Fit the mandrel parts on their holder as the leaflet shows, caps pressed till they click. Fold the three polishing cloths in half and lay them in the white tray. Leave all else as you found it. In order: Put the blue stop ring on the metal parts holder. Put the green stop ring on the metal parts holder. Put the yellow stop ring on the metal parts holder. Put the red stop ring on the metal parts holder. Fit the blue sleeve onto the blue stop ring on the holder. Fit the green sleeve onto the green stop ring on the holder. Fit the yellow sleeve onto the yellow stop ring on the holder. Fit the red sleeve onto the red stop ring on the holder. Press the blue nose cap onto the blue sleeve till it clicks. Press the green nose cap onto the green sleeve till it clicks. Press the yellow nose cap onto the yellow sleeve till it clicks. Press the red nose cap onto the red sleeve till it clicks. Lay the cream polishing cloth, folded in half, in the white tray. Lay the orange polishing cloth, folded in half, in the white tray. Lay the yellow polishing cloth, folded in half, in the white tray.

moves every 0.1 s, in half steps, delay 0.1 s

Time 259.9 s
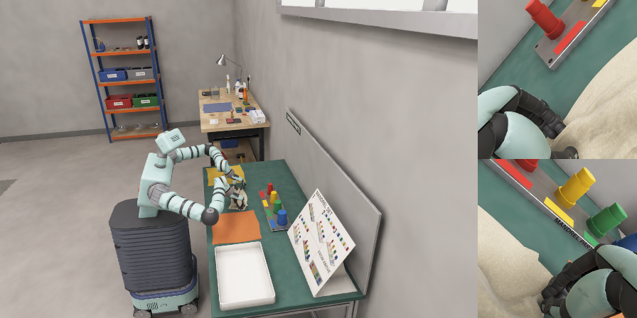C527 R488778640503600500599497487000t512535604i518546605m503546605e453740569 L487778693499600500401499487007t514467600i517453601m503442603e434734759

Lt502486494i500511497m501510499
Lt502486494i500512496
Lt502484493i499514495m500508499
Lt501486494i499513495m500507499
Lt501490497i499510497m500505500
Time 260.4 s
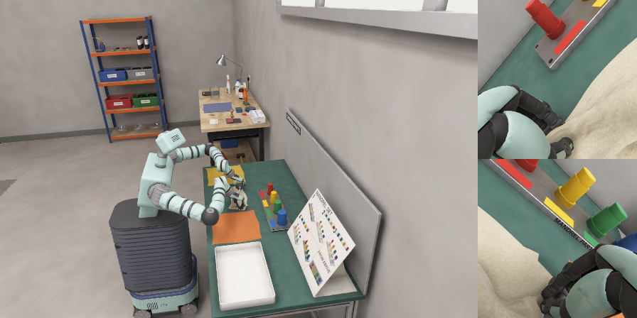C527 R489778640503600500599497486000t512535604i518546605m503546605e453740569 L487778693500600500401500487000t514464600i518454603m504451602e434734759

Lt500492497i499509497
Rt501500500i499499500 Lt500492497i498509497
Rt501505498i499496498m500498499 Li499510497m500503500
R497500501t502511496i499492497m500496498 Lt501492497
Rt502514494i499490496m500494498
R498500499 Lt501491497m500503499
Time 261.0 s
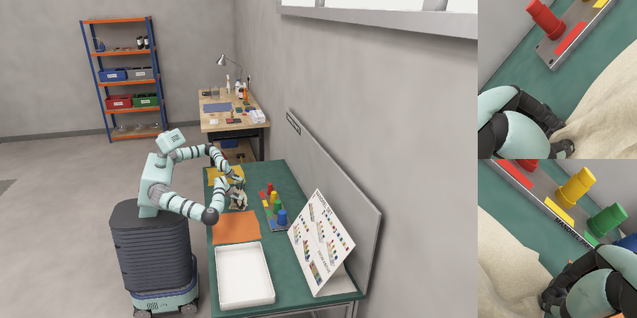C527 R488778640502600500599498487000t512538603i517544604m503544604e453740569 L487778693500600500401500487000t514466602i518455604m504453604e434734759

R498500499 L497502501
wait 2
R498498499 L496498499
R498494499 L498494499
R498486499 L497488501
R498480499 L497482501i499510496
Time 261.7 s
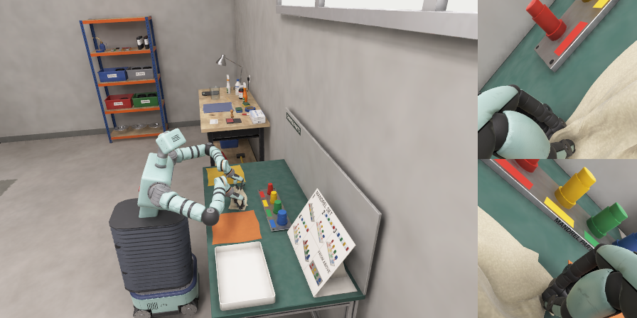C527 R489778640502600500599498487000t511539602i517544605m503543604e453740569 L487777693499600500401499487000t514466602i518455605m504454604e434734759

R496478501 L496478499
R496476501 L496476499
R497476501 L498476499
R497484501
hold
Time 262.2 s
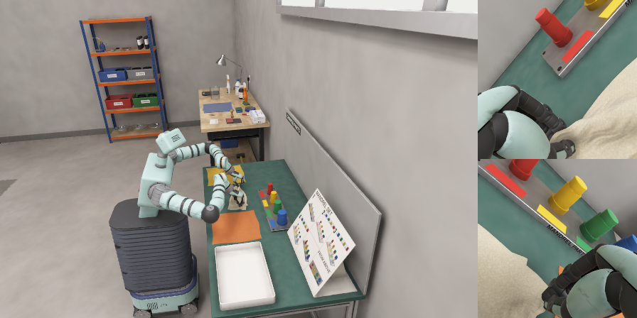C527 R488772640502600500599498487000t511539602i517544605m503543604e454736569 L487772693500600500401500487000t514466602i518456605m504454603e434730759

L497498501
Rt503510496
Rt502505497i500495498m500500499 L498496499
R496494501t501493501i501506501m500509502 L498494499
R493492502500498500500t501474502i501521502m499519502 L496490499
R493492502t501465502i501530501m499528501 L496486499
